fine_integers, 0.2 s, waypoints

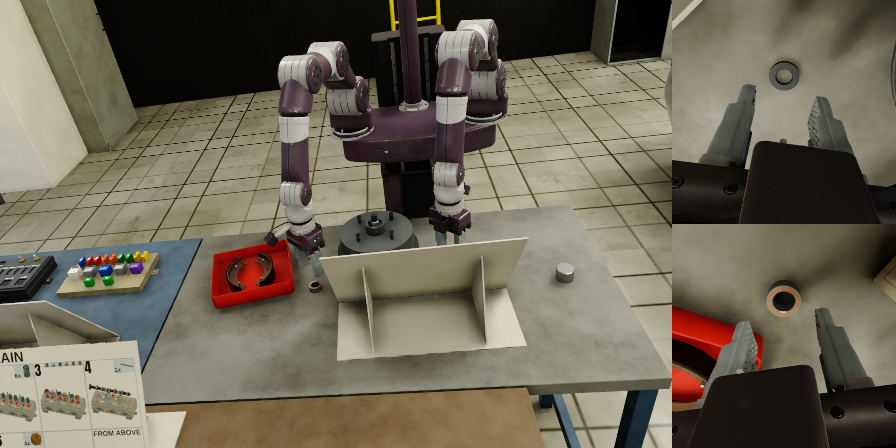R 429 -313 937, 1 -1 -100, 70 71 0, 51. L 388 52 928, 0 0 -100, -70 -72 0, 46. Base. Camera 1498 -62 1773, -83 -13 -55, -6 99 -15
42895,-31265,93707,11856,29008,-48,5102,38781,5155,92760,-29121,11780,17,4602,0,0,0

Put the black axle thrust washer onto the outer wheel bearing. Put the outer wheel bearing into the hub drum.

42954,-31135,91002,11852,29010,-52,5102,38854,5187,90087,-29120,11779,22,4602,0,14,-2
